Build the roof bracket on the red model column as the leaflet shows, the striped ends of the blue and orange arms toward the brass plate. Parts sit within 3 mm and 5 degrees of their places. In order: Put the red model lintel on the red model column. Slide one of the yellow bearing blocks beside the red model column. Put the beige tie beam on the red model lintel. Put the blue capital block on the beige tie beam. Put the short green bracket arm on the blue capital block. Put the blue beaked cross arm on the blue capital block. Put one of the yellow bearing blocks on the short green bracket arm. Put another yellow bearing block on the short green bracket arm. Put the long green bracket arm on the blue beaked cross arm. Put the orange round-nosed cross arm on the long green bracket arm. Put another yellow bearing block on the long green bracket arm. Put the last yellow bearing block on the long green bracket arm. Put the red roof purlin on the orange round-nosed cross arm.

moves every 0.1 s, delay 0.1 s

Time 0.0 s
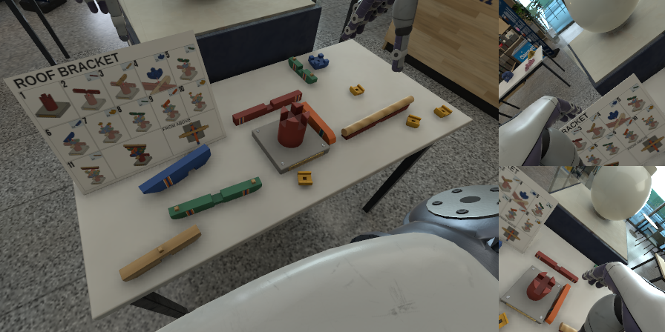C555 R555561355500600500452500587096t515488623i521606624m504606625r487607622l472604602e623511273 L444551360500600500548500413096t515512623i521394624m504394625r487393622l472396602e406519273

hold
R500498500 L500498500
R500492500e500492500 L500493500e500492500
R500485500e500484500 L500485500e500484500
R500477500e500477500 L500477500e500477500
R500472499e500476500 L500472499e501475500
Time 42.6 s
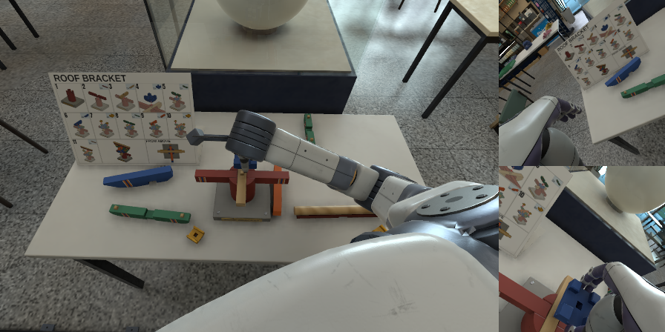C555 R498628344500600500502500600053t516513624i523581625m506581625r490542556l478541551e573617314 L380601272500600500516500401096t515512623i521394624m504394625r487393622l472396602e378553165

hold
hold
hold
hold
hold
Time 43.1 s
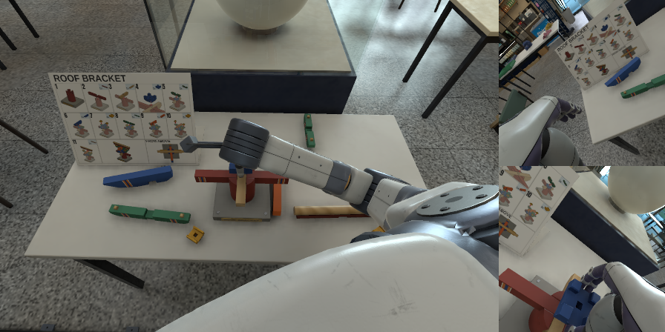C555 R496630343500600500501500600053t516513624i523581625m506581625r490542556l478541551e570618314 L380601272500600500516500401096t515512623i521394624m504394625r487393622l472396602e378553165

hold
R500500501
hold
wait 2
R500505500
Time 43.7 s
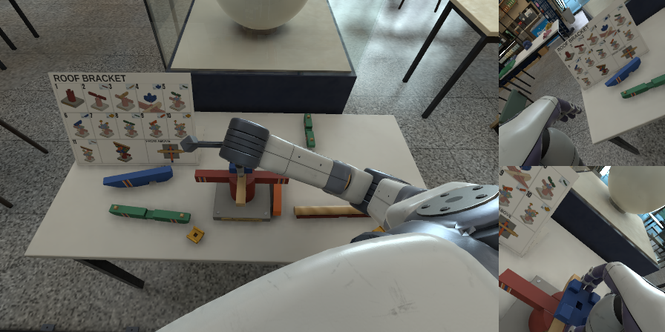C555 R496630343500600500501500600053t516513624i523581625m506581625r490542556l478541551e570618314 L380601272500600500516500401096t515512623i521394624m504394625r487393622l472396602e378553165

R500510500500500501500t500518497r500501499
R501515499
R501515499
R500512500e506500497
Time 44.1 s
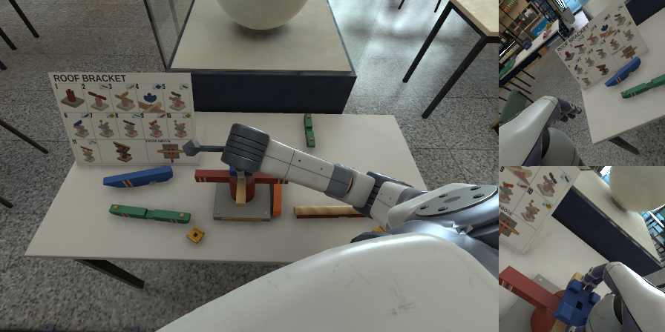C555 R496634343500600500501500600053t515513624i523581625m506581625r490543556l478541551e572619312 L380601272500600500516500401096t515512623i521394624m504394625r487393622l472396602e378553165

R500507501e504499500
R500505500
R500505500
R500505500
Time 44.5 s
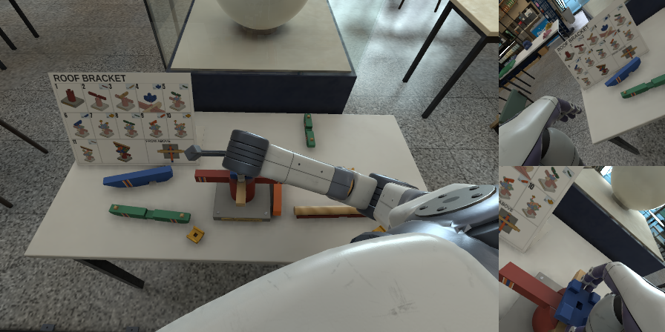C555 R496637343500600500501500600053t515513624i523581625m506581625r490543556l478541551e574619311 L380601272500600500516500401096t515512623i521394624m504394625r487393622l472396602e378553165

R500505500
hold
hold
hold
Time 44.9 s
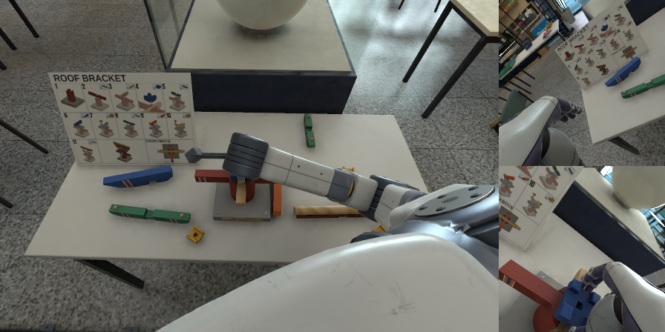C555 R496639343500600500501500600055t515512624i524581625m507582625r490543556l478541551e574619310 L380601272500600500516500401096t515512623i521394624m504394625r487393622l472396602e378553165

Rt501509500i500495500m500496500
Rt500499500i500499500m500499500
Rt500498500i500502500m500502500
Rt500496500i500504500m500504500
Rt500493500i500507500m500508500r500499502l500499502
Rm500505500r500498506l501497503
Rt500497500i500503500r500498506l501498505
Rr500500502
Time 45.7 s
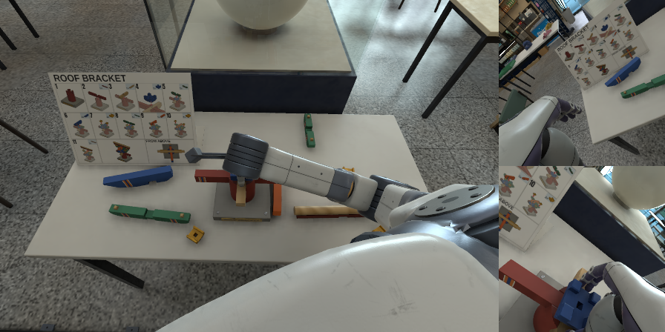C555 R496639343500600500501500600068t515506624i524588625m507589625r490541558l478540553e574619310 L380601272500600500516500401096t515512623i521394624m504394625r487393622l472396602e378553165

R500498500r500500504l500500502
R500493500r500500504l500500502
R500485501500501501500t501503500i500499500m500499500l500500503
R501475502500502501500t501508500i500496500m500496500r500500501l501500502
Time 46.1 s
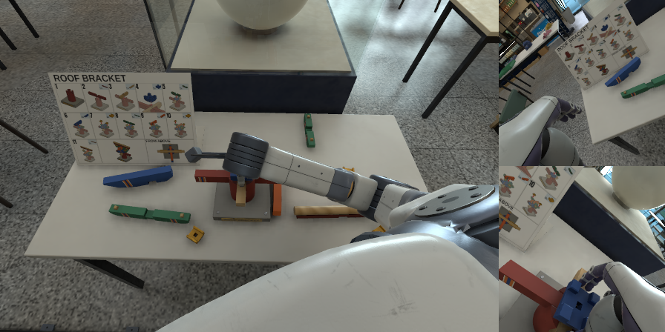C555 R496638343500600500501500600069t514505624i524588625m507589625r490540564l478539557e574619311 L380601272500600500516500401096t515512623i521394624m504394625r487393622l472396602e378553165

R503471504499505500500t500510500i500490500m500490500r500500501l501500502e498477529
R508471509499509500500t500504500i500497500m500497500l500500501e510445554
R517478517500514499500t500503500i500495500m500495500e520431556
R526486524500518499500t500503500i500495500m500495500e523442537
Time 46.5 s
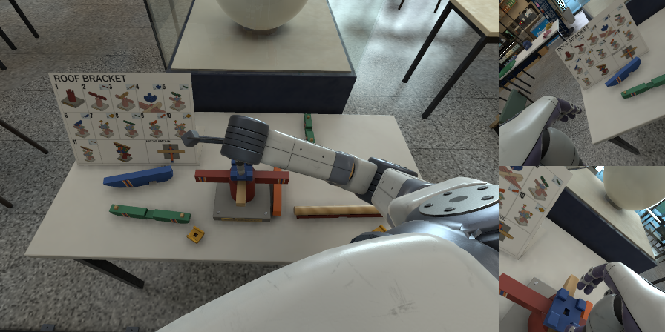C555 R497628345499600500507500600053t515513624i524581626m507582625r490540566l479539559e573610321 L380601272500600500516500401096t515512623i521394624m504394625r487393622l472396602e378553166

R530495527499520500500i500495500m500495500e520465515
R531502529499520500500t500504500i500495500m500495500e518482503
R530507529500520500500t500501500i500499500m500499500e515492498
R530510530500520500500t500507499i500496499m500496499r500500499l501501499
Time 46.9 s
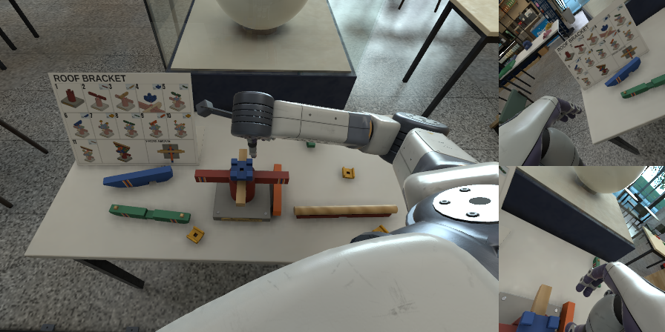C555 R507625355499600500532500595045t515516624i524577626m507577625r490541566l478539559e581594331 L380601272500600500516500401096t515512623i521394624m504394625r487393622l472396602e378553165

R529512529500520500500t500502500i500498500m500499500r500499500l501500500
R529513529500521500500t500508499i500495499m500496499r500500499l500500499
R529513528500520500500t500499500i500501500m500500501r500500501l500500501
R529514528500520499500
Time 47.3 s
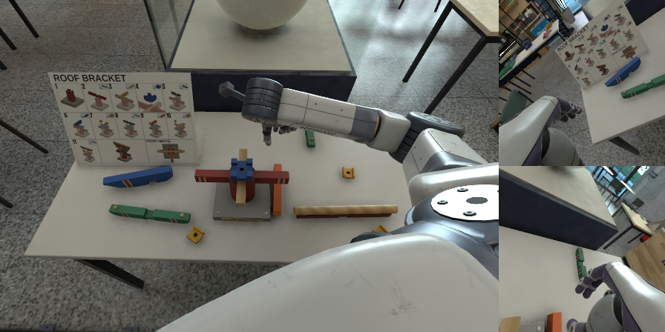C555 R519629366499600500557501582037t515521624i524573625m507574625r490540566l479539559e586593329 L380601272500600500516500401096t515512623i521394624m504394625r487393622l472396602e378553165

R529516528500520499500
R528516528501520500500
R528517528501520500500e499500500
R528517527500520500500
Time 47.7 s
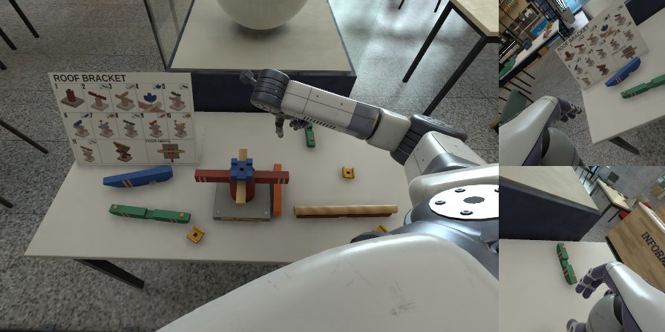C555 R530635377499600500577501564039t515520624i524574625m507574626r490540566l479539560e587594328 L380601272500600500516500401096t515512623i521394624m504394625r487393622l472396602e378553165

R528518527500520499500
R527519527500520500500
R526519526501520500500
R526520526501520500500
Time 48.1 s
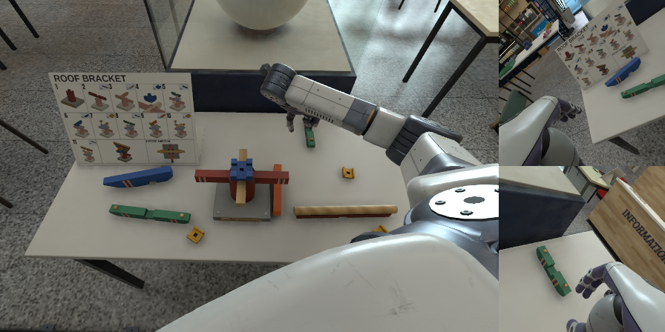C555 R541642388499600500591501541040t515520624i524574625m507574626r490540566l479539560e584595328 L380601272500600500516500401096t515512623i521394624m504394625r487393622l472396602e378553165

R526521526500520499500
R525523526500520500500
R522524522500518500500
R518525517501515500500
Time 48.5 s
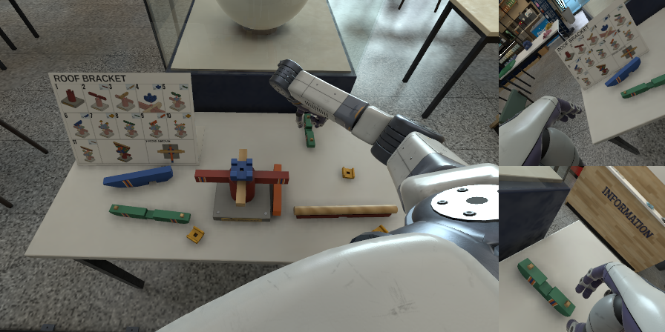C555 R551651399499600500599501514040t515520624i524574625m507574626r490540566l479539560e578597331 L380601272500600500516500401096t515512623i521394624m504394625r487393622l472396602e378553165

R512523512501511499500
R506518506501506499500
R502512502501503500500
R501505500500501500500
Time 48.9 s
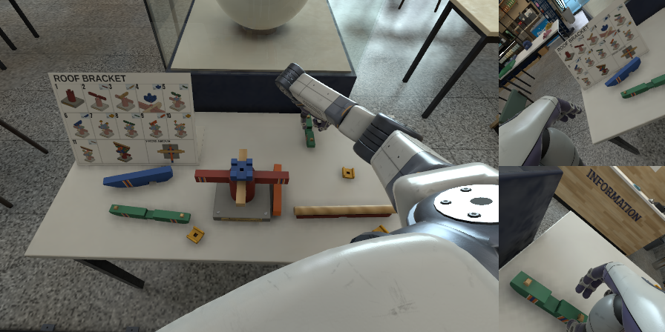C555 R556660404499600500600501498040t515520624i524574625m507574626r490540566l479539560e570598332 L380601272500600500516500401096t515512623i521394624m504394625r487393622l472396602e378553165

hold
hold
hold
R500504500
R500510500
